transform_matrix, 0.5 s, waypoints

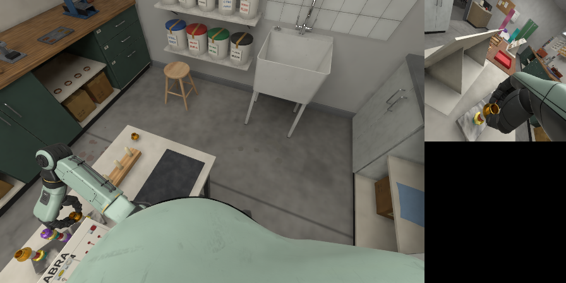R 422 413 148, 0 1 -100, -71 70 1, 23, tips 20 34 149, 30 76 150, 8 76 149, -13 48 78. Base. Camera 97 -23 878, 53 -18 -83, -32 -95 0
matrix: -0.703 -0.712 -0.002 0.422 -0.712 0.702 0.008 0.413 -0.004 0.007 -1.000 0.148; gripper: 0.023; thumb: 0.020 0.034 0.149; index: 0.030 0.076 0.150; middle: 0.008 0.076 0.149; ring: -0.013 0.048 0.078
base: 0.000 0.000 0.000

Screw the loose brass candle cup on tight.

matrix: -0.963 -0.270 -0.003 0.422 -0.270 0.963 0.006 0.413 0.001 0.006 -1.000 0.148; gripper: 0.006; thumb: 0.020 0.044 0.146; index: 0.030 0.071 0.149; middle: 0.008 0.073 0.148; ring: -0.013 0.048 0.072
